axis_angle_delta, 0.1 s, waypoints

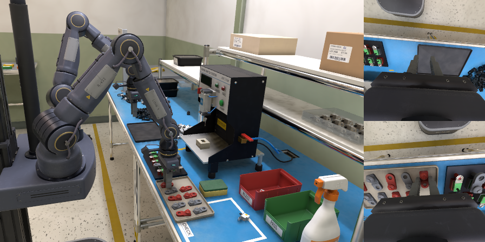R 432 -190 17, 0 0 -100, -4 100 0, 21. L 389 271 153, 0 0 -100, -2 100 0, 30. Base. Camera 139 -1120 622, 32 88 -34, 94 -33 5

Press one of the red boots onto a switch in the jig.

right position: 0.0 0.0 0.5; rotation: 0.07 -0.29 -0.96 0.5; gripper: 0.0
left position: 0.0 0.0 0.0; rotation: -0.57 0.80 0.17 0.5; gripper: 3.1
